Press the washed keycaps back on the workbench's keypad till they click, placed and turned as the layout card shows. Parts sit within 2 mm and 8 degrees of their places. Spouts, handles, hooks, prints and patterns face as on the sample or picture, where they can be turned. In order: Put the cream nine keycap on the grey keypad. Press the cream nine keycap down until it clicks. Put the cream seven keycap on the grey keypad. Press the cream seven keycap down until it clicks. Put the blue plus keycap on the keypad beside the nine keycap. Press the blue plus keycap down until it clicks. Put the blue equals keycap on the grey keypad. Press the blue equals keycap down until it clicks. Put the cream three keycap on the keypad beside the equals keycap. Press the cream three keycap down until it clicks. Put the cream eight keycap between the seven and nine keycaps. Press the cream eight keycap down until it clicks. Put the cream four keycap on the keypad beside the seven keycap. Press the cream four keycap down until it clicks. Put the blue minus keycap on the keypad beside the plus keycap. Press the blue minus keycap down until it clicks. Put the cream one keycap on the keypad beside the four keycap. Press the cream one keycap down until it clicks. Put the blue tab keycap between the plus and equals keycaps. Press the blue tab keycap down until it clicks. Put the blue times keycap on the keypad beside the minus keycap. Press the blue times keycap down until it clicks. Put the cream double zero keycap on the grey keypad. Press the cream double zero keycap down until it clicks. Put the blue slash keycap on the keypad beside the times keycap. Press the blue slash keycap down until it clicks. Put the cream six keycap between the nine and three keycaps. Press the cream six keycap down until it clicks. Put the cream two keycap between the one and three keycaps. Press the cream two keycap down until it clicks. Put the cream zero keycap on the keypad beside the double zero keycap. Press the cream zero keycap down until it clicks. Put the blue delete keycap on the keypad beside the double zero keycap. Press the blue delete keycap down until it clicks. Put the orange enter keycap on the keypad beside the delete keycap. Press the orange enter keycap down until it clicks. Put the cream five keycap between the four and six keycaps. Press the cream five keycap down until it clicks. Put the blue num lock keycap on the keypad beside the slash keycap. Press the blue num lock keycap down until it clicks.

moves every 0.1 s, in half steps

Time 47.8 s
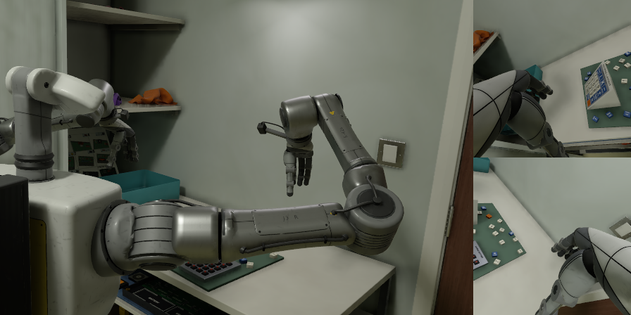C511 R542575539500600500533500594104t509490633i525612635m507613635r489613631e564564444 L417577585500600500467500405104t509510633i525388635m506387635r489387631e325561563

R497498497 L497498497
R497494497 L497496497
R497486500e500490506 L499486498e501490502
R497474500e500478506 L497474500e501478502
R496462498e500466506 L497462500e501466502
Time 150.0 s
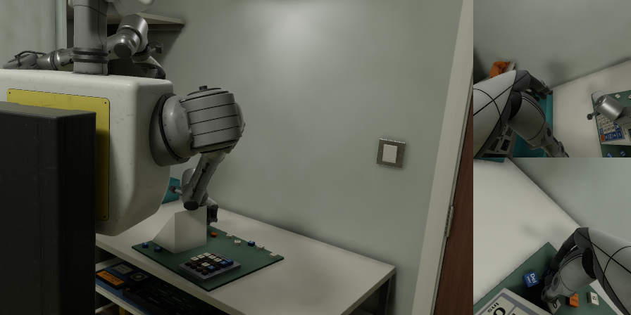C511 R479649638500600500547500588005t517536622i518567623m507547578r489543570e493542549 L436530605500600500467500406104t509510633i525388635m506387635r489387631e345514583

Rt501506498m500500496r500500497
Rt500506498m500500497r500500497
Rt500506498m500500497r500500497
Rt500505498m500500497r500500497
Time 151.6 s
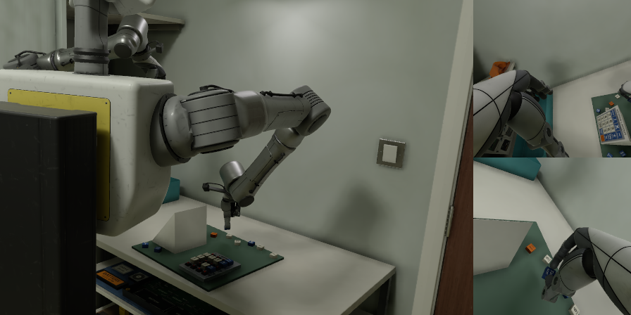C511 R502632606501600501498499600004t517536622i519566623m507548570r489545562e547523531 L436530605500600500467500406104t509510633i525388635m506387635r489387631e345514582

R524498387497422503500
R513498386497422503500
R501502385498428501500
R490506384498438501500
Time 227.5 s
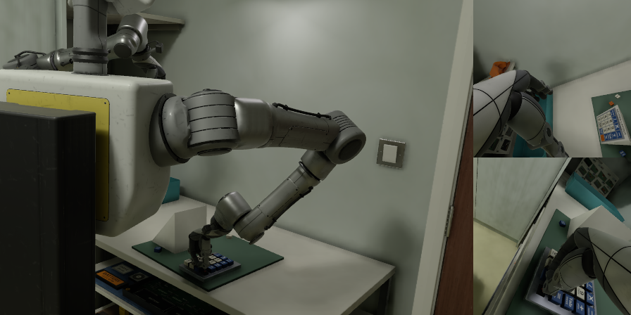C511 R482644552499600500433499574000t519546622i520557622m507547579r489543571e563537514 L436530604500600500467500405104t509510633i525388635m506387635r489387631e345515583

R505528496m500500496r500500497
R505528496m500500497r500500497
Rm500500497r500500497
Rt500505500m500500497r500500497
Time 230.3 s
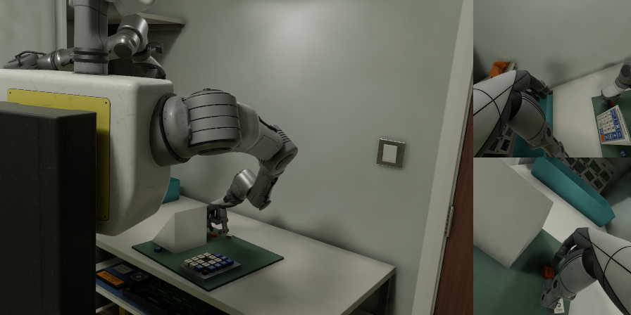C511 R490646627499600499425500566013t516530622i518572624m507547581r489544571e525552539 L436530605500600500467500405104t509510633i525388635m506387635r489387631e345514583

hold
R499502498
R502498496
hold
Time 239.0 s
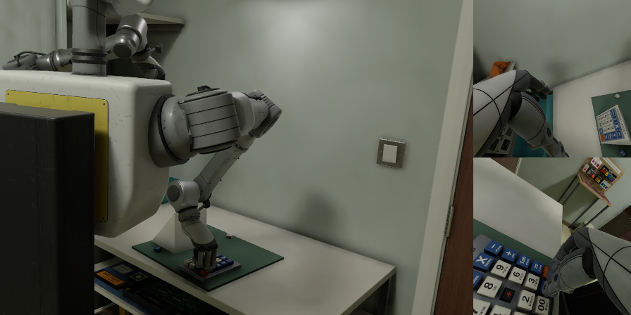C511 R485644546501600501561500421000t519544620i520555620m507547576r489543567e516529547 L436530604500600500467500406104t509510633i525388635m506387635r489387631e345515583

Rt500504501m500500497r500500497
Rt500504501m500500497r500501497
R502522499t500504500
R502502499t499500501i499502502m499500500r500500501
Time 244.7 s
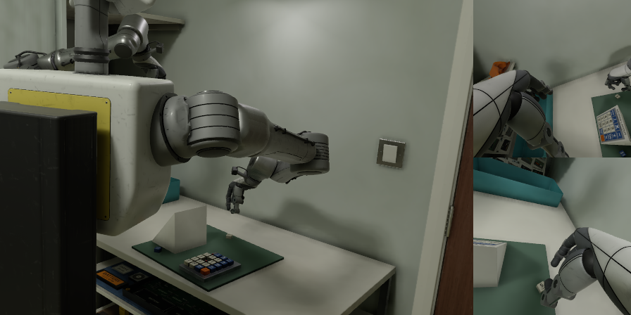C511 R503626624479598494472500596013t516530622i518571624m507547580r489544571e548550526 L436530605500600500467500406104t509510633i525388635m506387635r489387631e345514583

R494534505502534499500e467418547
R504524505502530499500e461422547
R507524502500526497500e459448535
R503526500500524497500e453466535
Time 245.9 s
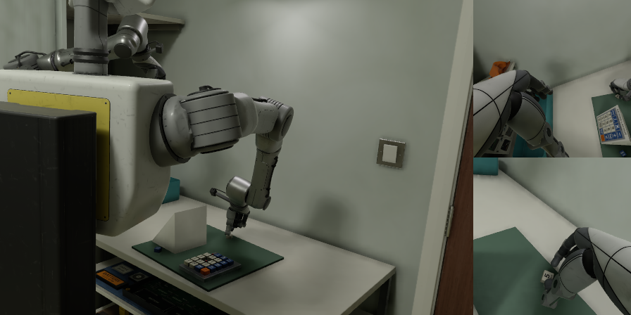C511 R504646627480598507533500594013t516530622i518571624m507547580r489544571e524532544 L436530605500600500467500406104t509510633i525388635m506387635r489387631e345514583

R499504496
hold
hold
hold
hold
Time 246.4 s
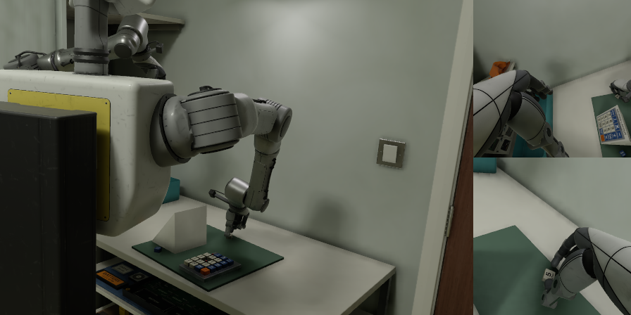C511 R503647627481598507535500594013t516530622i518571624m507547580r489544571e523532544 L436530605500600500467500406104t509510633i525388635m506387635r489387631e345514583

R497498500
hold
hold
hold
R499502496t500501500i500499500
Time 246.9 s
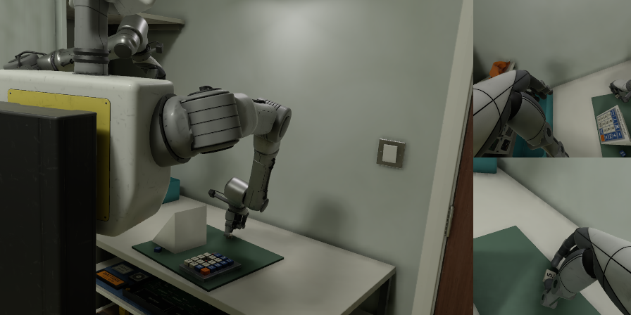C511 R503647627481598507535500594013t516530622i518571624m507547580r489544571e522532544 L436530605500600500467500405104t509510633i525388635m506387635r489387631e345514583

R500506494501498502500t500504499i500496498m500500498r500500498e512522492
R500506494t500501500i500498500m499500500r499500500e516526491
R503502497500498500500t500504500i500496500r500500501
R500498497t500504501i500496501m500500501r500500501
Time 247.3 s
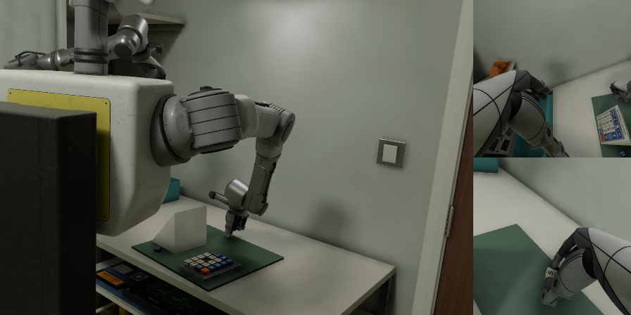C511 R503649627480598507534500594009t517532622i518569624m506547580r489544571e525535543 L436530605500600500467500406104t509510633i525388635m506387635r489387631e345514583

Rt501504500i501495500
Rt501505500i501495500
Rt500502499i500498499
Rt500505498i500496497m500500497r500500497
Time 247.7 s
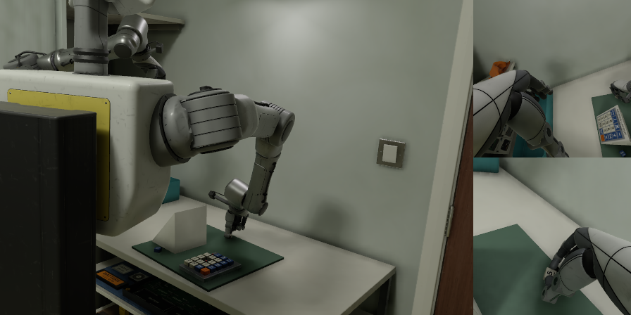C511 R503649627480598507533500594004t517536623i519566625m507547580r489544571e525534543 L436530605500600500467500406104t509510633i525388635m506387635r489387631e345514583

Rt500505498
Ri501495498m500500496r500500497
R500498497m500500497r500500497
R502490496500492500500m500500497r500500497
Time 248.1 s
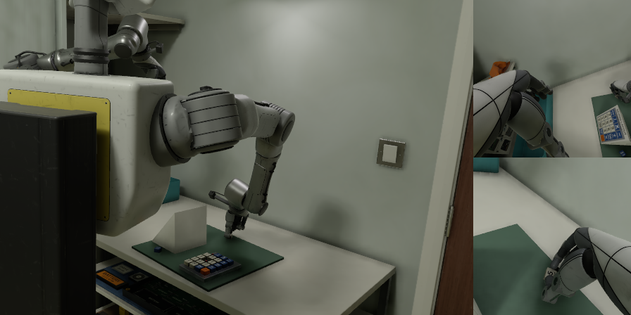C511 R503649627480598507533500594004t517536622i519566623m507547576r489544568e525534543 L436530605500600500467500406104t509510633i525388635m506387635r489387631e345514583

R502480493500482500500t501506499m500500497r500500497
R504470486501466502500m500500497r500501497
R504466478501450502500
R509462468500432500500m500501497r500501498
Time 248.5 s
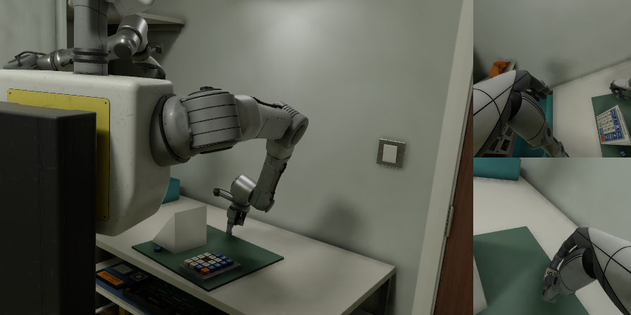C511 R503645625480598503517500599004t517536623i519566624m507547572r489544564e535535538 L436530605500600500467500406104t509510633i525388635m506387635r489387631e345514583

R510456462500418500500
R510454454500408503500
R508456451500404503500
R502460448500404503500
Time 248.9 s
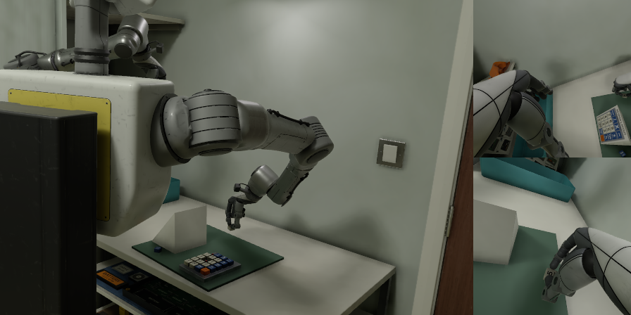C511 R504635616483598490453500588004t517536623i519566624m507548570r489545563e548543528 L436530605500600500467500406104t509510633i525388635m506387635r489387631e345514583

R497462444500404503500
R493464443498404501500
R490466440498404501500
R489470438497404500500
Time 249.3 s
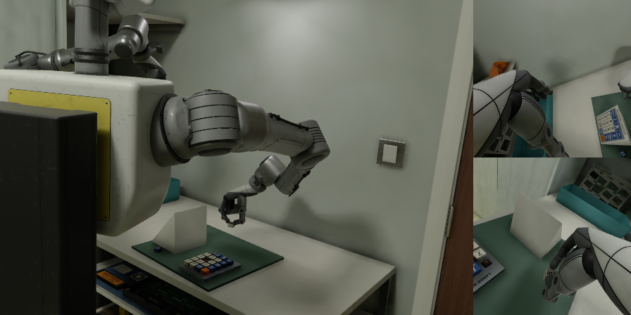C511 R504629605492598482408500540004t517536623i519566624m507548570r489545563e545544530 L436530605500600500467500406104t509510633i525388635m506387635r489387631e345514583

R485472436497404500500
R482474436497402500500
R479478433497402500500
R477482433496404498500
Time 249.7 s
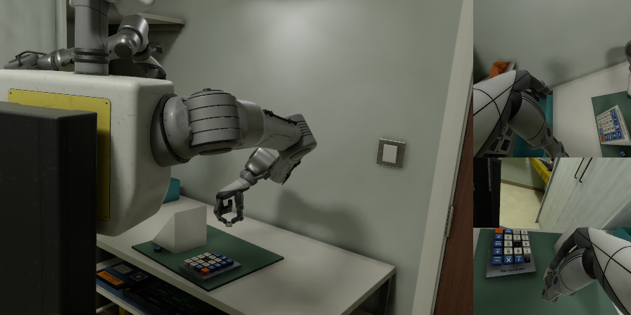C511 R501624592505598482404500474004t517536623i519566624m507548570r489545563e537541536 L436530605500600500467500406104t509510633i525388635m506387635r489387631e345514583

R474486433496404498500e445472534
R474492433496402498500
R471498433497404500500
R468504435497404500500
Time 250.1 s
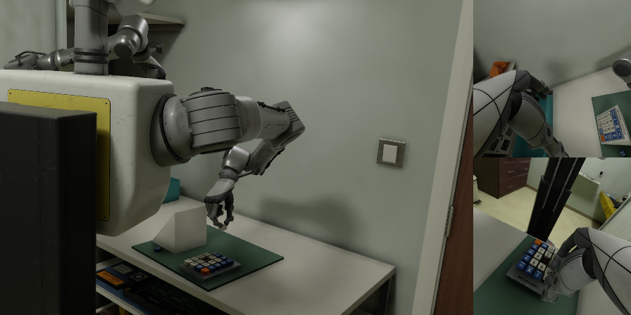C511 R496623580516598489441501419004t517536623i519566624m507548570r489545563e530534541 L436530605500600500467500406104t509510633i525388635m506387635r489387631e345514583

R468510438499404498500
R467520441499402498500
R470530447499404498500
R472540455499406498500
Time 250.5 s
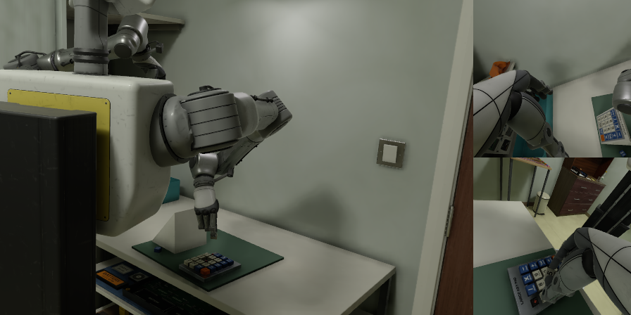C511 R490627570520598502504501400004t517536623i519566624m507548570r489545563e521528545 L436530605500600500467500406104t509510633i525388635m506387635r489387631e345514583

R477544464499412498500e435496519
R483544475499424498500
R491538484499438498500
R498534489500454500500
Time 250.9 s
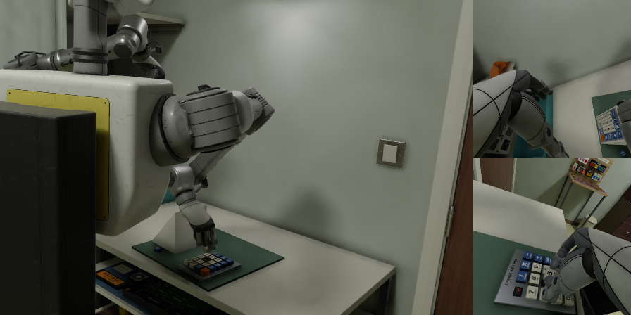C511 R486636565518598512556500417004t517536623i519566624m507548570r489545563e510528548 L436530605500600500467500406104t509510633i525388635m506387635r489387631e345514583

R499526493500470500500
R500514494500486500500
R500504497
hold
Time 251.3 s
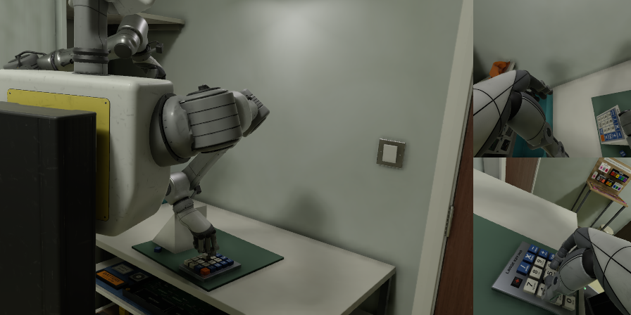C511 R486640565516598514567500426004t517536623i519566624m507548570r489545563e507529549 L436530605500600500467500406104t509510633i525388635m506387635r489387631e345514583

hold
hold
hold
R503498497
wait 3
R503504497500504500500
R503512497500508500500
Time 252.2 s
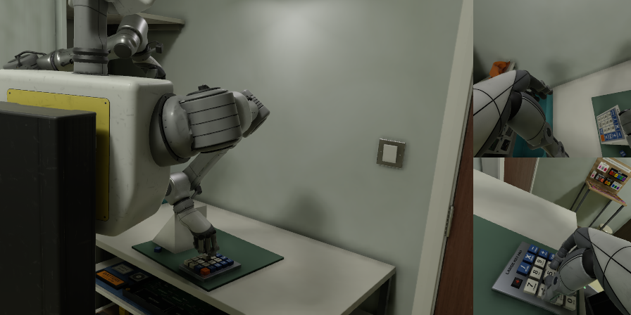C511 R486640565516598513565500424004t517536623i519566624m507548570r489545563e507529549 L436530605500600500467500406104t509510633i525388635m506387635r489387631e345514583

R502514496
R500512497
R500508497
R500506497t501504498i500497499r500501499
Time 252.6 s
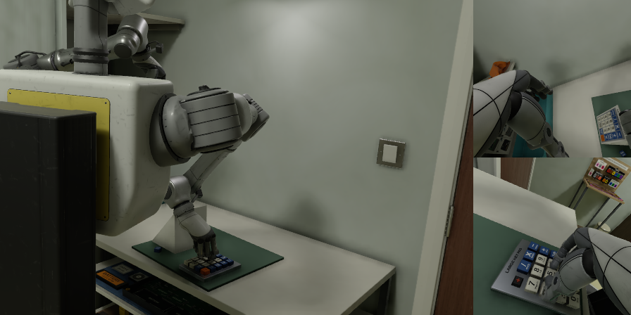C511 R486643564516598513564500423004t517536623i519566624m507548570r489545563e507532549 L436530605500600500467500406104t509510633i525388635m506387635r489387631e345514583

Rt500502500i500499500r500501500
Rt500499500i500501500r500499500
Rr500499501
Rt500498500i500501500
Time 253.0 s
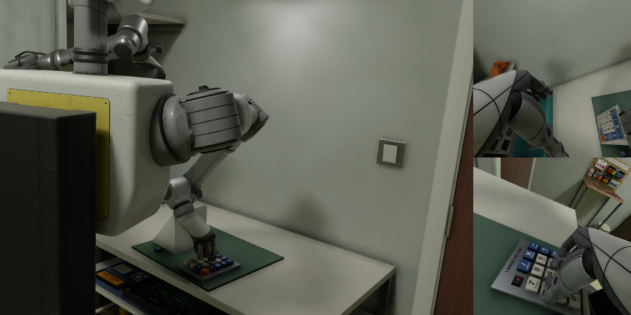C511 R486643564516598513564500423005t517536623i518566624m507548570r489545563e507533549 L436530605500600500467500406104t509510633i525388635m506387635r489387631e345514583

Rt500498500i500502500
Rt500496500i500503500
Ri500502500
hold
Rt500498500
hold
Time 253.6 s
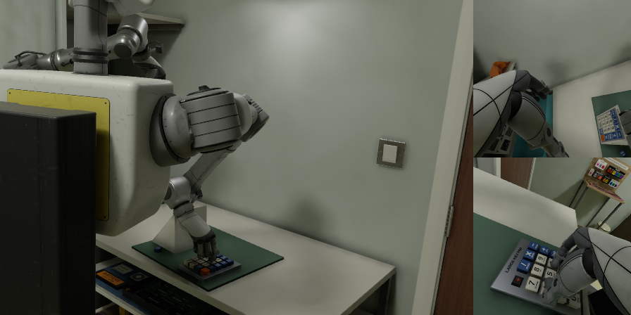C511 R486643564516598513564500423011t517532622i518569624m507548570r489545563e507533549 L436530605500600500467500406104t509510633i525388635m506387635r489387631e345514583

hold
R502496499
R502492499
R500490497498502501500t500502500i500498500m500499510r500499508
R499492496494502508500t501505500i500495500
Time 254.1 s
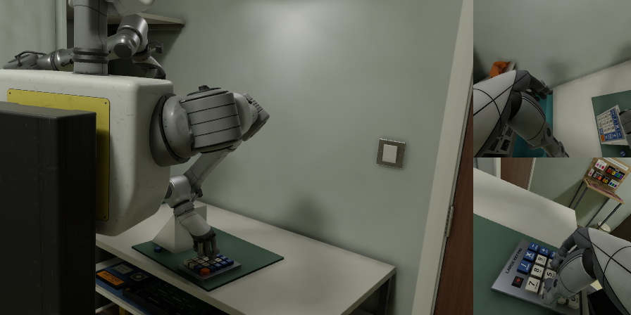C511 R486643565516598513564500423011t516531622i518569624m507548570r489545563e507532549 L436530605500600500467500406104t509510633i525388635m506387635r489387631e345514583

R499496493491500513500t501505500i500495500r500499507
R500498494487500516500t501505500i500495500
R503500497487500516500t501505500i501495500
R504500502489500515500t501505500i501495500
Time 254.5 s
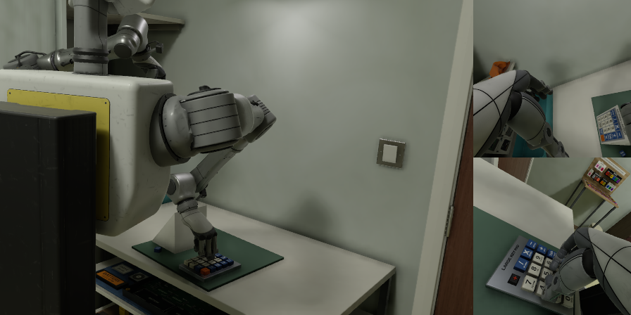C511 R485642564507600506564500423002t517537622i519563624m507547580r489543571e513533547 L436530605500600500467500406104t509510633i525388635m506387635r489387631e345514583

R504502499489500512500t501505500i501495500
R503508497494500508500t501505500i500495500
R500514497t501505500i500496500
R500518497t500503499i500498499r500500499
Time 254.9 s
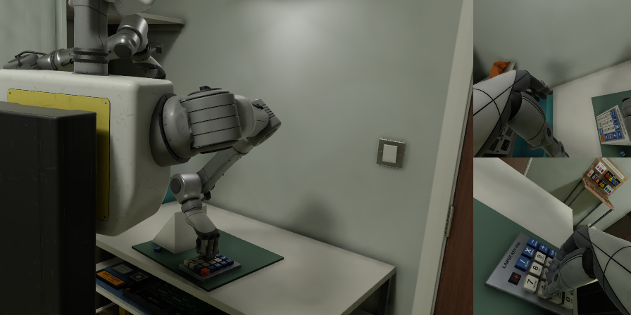C511 R486643564500600500563500423000t518543623i520557623m507547580r489543572e515535546 L436530605500600500467500406104t509510633i525388635m506387635r489387631e345514583

R499524498t501505498i501495498m500500497r500500497
R499528498
R500530497t500504500m500500496r500500497
Rm500500497r500500497
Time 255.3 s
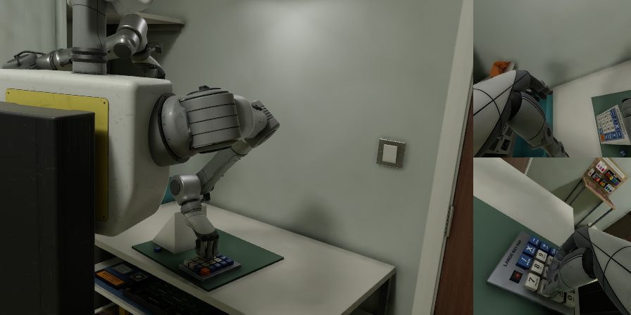C511 R486644564500600501563500423000t519544620i520555621m507547577r489543568e515536546 L436530604500600500467500406104t509510633i525388635m506387635r489387631e345515583

R502526496m500500497r500500497
Rm500500497r500500497
Rt500504501m500500497r500501497
R500522497t500504500
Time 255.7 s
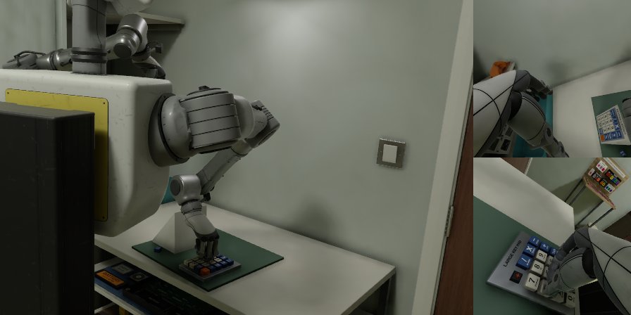C511 R486644564500600501563500423000t519544620i520555620m507547573r489544564e515536546 L436530604500600500467500406104t509510633i525388635m506387635r489387631e345515583

R500504497t499500501i499502502m499500500r500500501
R499484496t498492502i498510503m499500505r500499505
R493474495500498500500t498486502i498516503r500499506
R482472494502496499500i498514501m500500503r500500506
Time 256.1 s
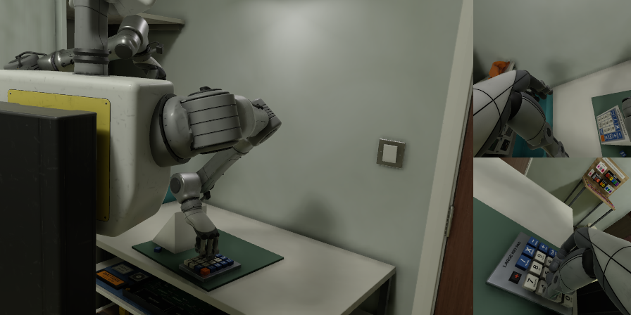C511 R485643564500600500564500423000t518540622i519561623m507547575r489543567e515534546 L436531605500600500467500405104t509510633i525388635m506387635r489387631e345515583

R459478496502492496500m500500502
R439484500503488495500m500500502
R417492511506482492500m500500502
R406498523509480492500m500500502
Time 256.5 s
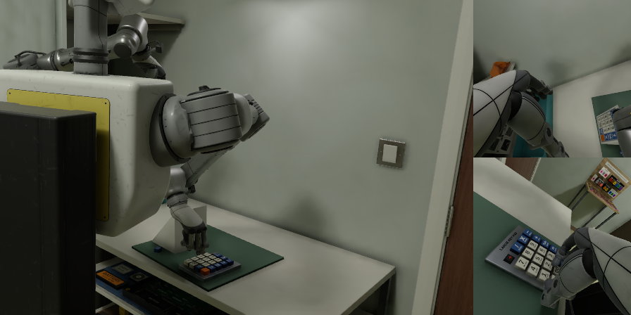C511 R474639565503600503570500429013t516530622i518572623m507547578r489543572e505532549 L436530605500600500467500405104t509510633i525388635m506387635r489387631e345514583

R401504538511478491500m500500502
R404510551512476492500
R412516560512476492500e396548490
R424520565512476495500e412570484
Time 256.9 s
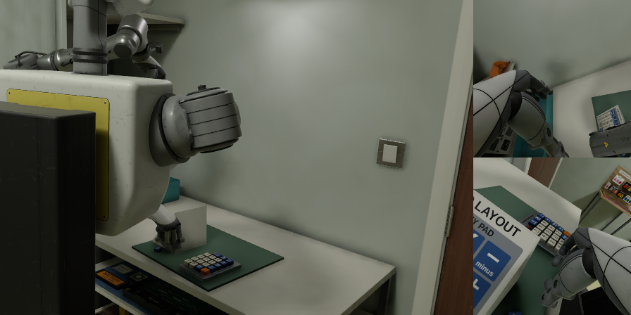C511 R457640574508599509579499439013t516530622i518572623m507547580r489543572e482538550 L436530605500600500467500405104t509510633i525388635m506387635r489387631e345514583

R444522564512480495500e431574478
R463524555510484496500e442566476
R480524538509488498500e458552478
R491520521e473538484
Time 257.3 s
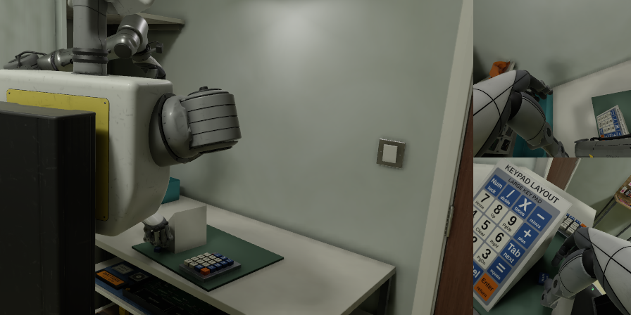C511 R445646588510598516587500450013t516530622i518572623m507547580r489543572e470551545 L436530605500600500467500406104t509510633i525388635m506387635r489387631e346514583

R498512507504496499500
hold
hold
hold
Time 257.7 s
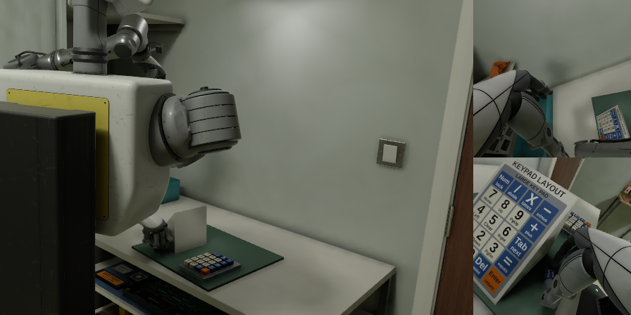C511 R445647589510598518588500452013t516530622i518572623m507547580r489543572e469553544 L436530605500600500467500406104t509510633i525388635m506387635r489387631e346514583

hold
R503498497
hold
R503498497
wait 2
R504502499t500502500i500497500
R506506498500498500500t500503499i500498499r500500499
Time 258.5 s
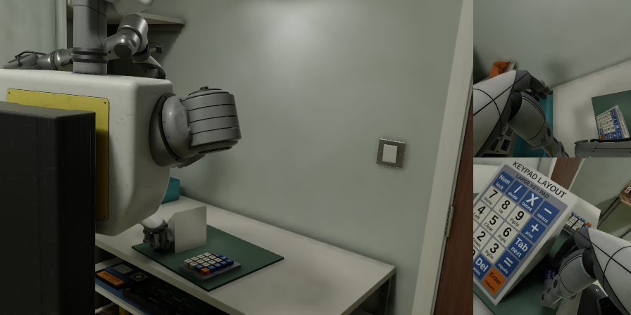C511 R445648589510598518588500452013t516530622i518572623m507547580r489543572e469553544 L436530605500600500467500406104t509510633i525388635m506387635r489387631e345514583

Rt500501500i500499500r500500499
R503500497t500504500i500497500r499500500
Rt500504501i500496501r500500501
Rt501505500
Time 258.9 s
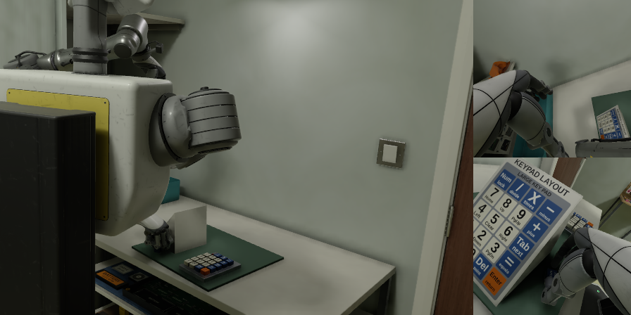C511 R446649590510598518588500453007t517534622i518569624m507547580r489543571e469554544 L436530605500600500467500406104t509510633i525388635m506387635r489387631e345514583

Rt501505500i501495500
Rt500501500i500497500
Rt500503499i500496498r500500499
Rt501505498i501495497m500500497r500500497
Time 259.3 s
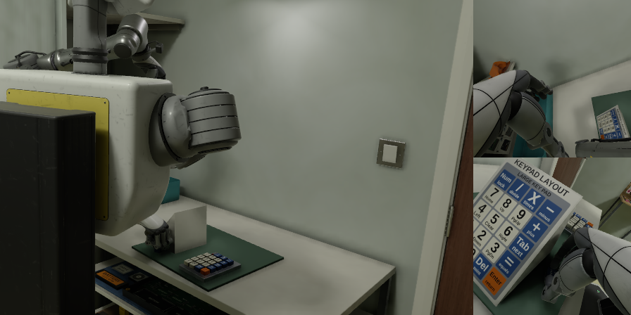C511 R446649589510598518588500453005t517536623i518567624m507547580r489543572e469554544 L436530605500600500467500406104t509510633i525388635m506387635r489387631e345514583

hold
R502498496t501506498i501495498m500500496r500500497
R504492489500502500500m500500497r500500497e508504501
R507484478m500500497r500500497e526500506
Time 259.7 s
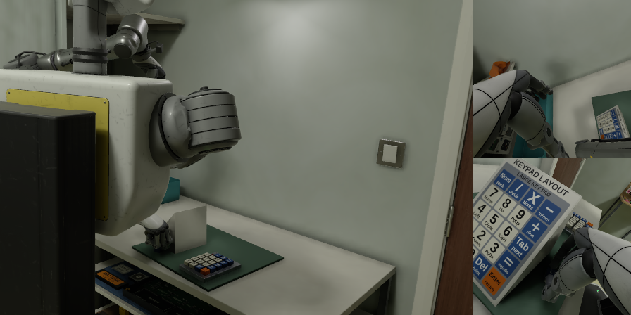C511 R446648589510598518588500452004t517537622i519567623m507547576r489544568e470554544 L436530605500600500467500406104t509510633i525388635m506387635r489387631e345514583

R514476464501506502500m500500497r500500497e545490512
R524472448501510502500e556480515
R537470433500514500500m500500497r500501497
R552470423499516498500
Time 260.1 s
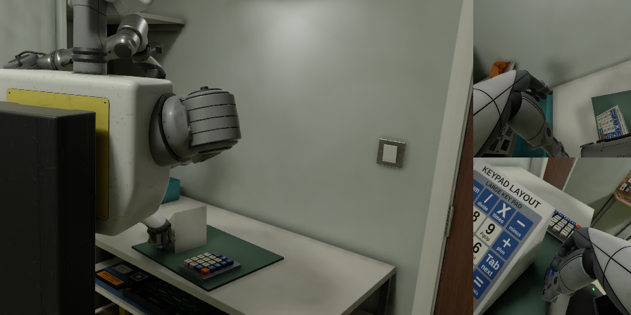C511 R450643580511598518585501447004t517537622i519567623m507547572r489544564e482549547 L436530605500600500467500406104t509510633i525388635m506387635r489387631e345514583

R571470426499518498500
R587472438497518500500m500501498r500501499
R601478463497520500500
R606484488497520500500
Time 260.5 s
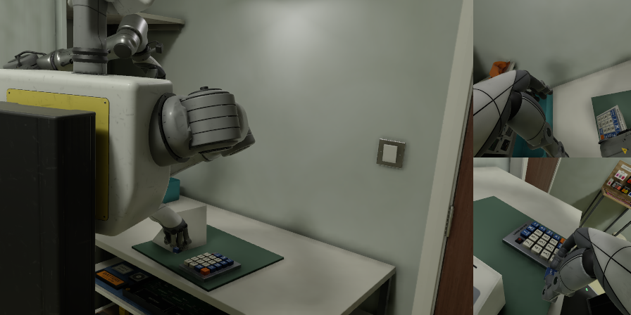C511 R463638568512598517579501439004t517537622i519567623m507547570r489545563e502544548 L436530605500600500467500406104t509510633i525388635m506387635r489387631e345514583

R602492515497518500500
R594498532499518498500
R578504541499516498500
R560508538500512500500
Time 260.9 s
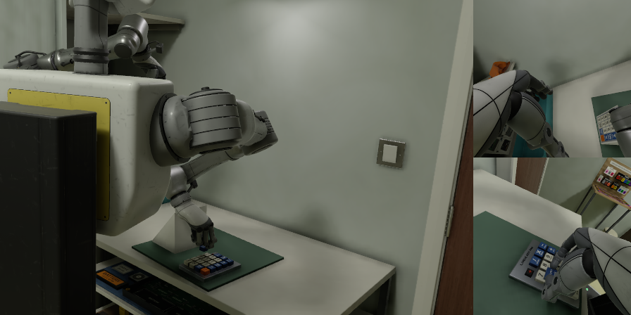C511 R485637573515598514570500428004t517537622i519567623m507548569r489545562e515542545 L436530605500600500467500406104t509510633i525388635m506387635r489387631e345514583

R538510528500508500500
R523512517
R511508506
hold
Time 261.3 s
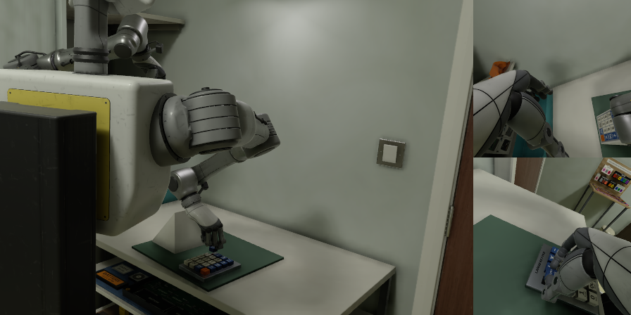C511 R491640578515598513567500426004t517537622i519567623m507548569r489545562e516544545 L436530605500600500467500406104t509510633i525388635m506387635r489387631e345514583

hold
hold
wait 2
R499498498
hold
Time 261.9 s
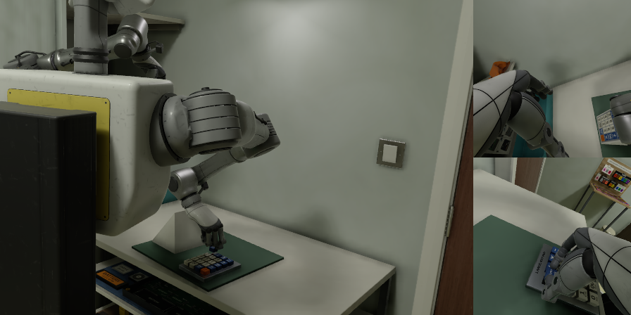C511 R491640578515598514567500426004t517537622i519567623m507548569r489545562e516544545 L436530605500600500467500406104t509510633i525388635m506387635r489387631e345514583

hold
hold
R499504498500508500500
R497510500500514500500
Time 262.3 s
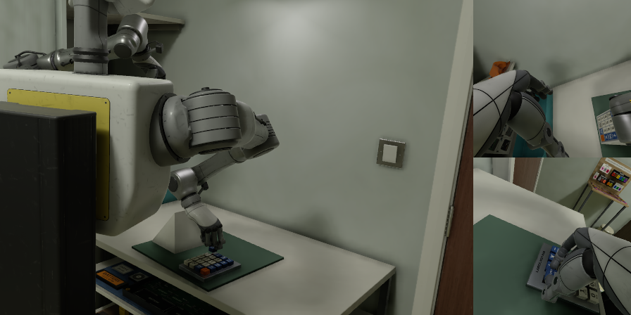C511 R490641578516598513564500424004t517537622i519567623m507548569r489545562e515544545 L436530605500600500467500406104t509510633i525388635m506387635r489387631e345514583

R497514500500512500500
R502512499
R503508497
R503506497t501504499i501496499
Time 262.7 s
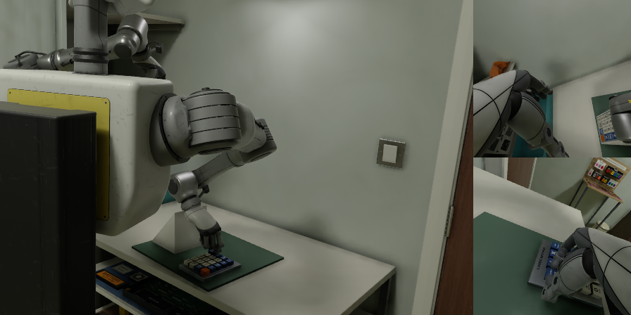C511 R490643578516598512562500421004t517537622i519567623m507548569r489545562e514547545 L436530605500600500467500405104t509510633i525388635m506387635r489387631e345514583

Rt500501500i500499500
R500500497t500499500i500501500
hold
Rt500498500i500502500
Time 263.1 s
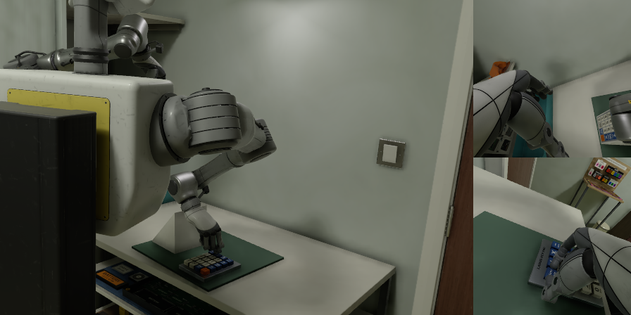C511 R490643578516598512562500421005t517536622i519567624m507548569r489545562e514547544 L436530605500600500467500406104t509510633i525388635m506387635r489387631e345514583

Rt499496500i499503500m500500502r500499502
Ri499502500m500499506r500499505
Rm500500507r500499506
Rm500500507r500499506
